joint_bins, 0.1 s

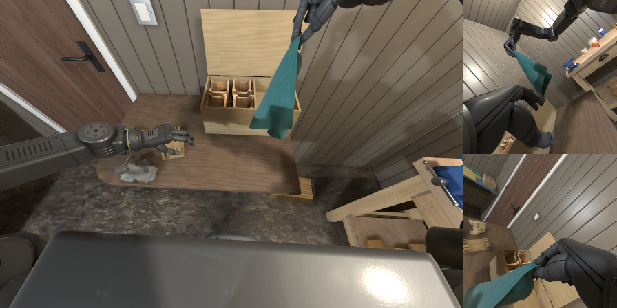R joints 104 53 -67 114 90 -70 27, 486 -111 472, 20 17 -96, 74 62 26, 0, tips 13 37 105, 23 40 105, 4 41 105, -9 36 47, -18 35 42. L joints 75 85 -97 129 158 -24 -90, 388 163 221, 20 -54 -82, -28 77 -58, 49, tips 13 -8 104, 20 -70 105, 5 -70 105, -8 -34 55, -18 -32 50. Torso joints 757. Base. Head 3 57. Camera 122 4 613, 54 3 -84, 5 -100 0

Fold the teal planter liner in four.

128 128 128 128 128 128 128 0 128 128 128 128 128 128 128 128 128 128 128 128 128 128 128 128 128 128 128 128 128 128 156 128 128 128 128 128 128 128 128 128 128 128 128 128 128 128 128 128 128 128 128 128
